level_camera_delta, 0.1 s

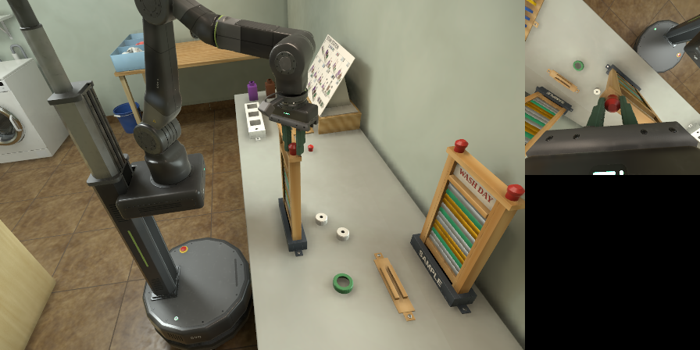R 41 431 649, 0 100 0, -78 0 62, 26. Base. Camera 814, -6 62 78, 100 9 0

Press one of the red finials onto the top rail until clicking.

R499494500500500500499 B500500500
